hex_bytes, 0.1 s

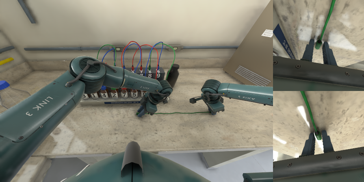R 446 443 325, 51 86 1, -3 0 100, 19. L 20 443 313, -49 87 -1, 2 0 -100, 23. Base. Camera 458, 0 66 75, 100 0 0

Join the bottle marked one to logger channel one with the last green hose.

800800800800800800FF3800800800800800800FF2800800800
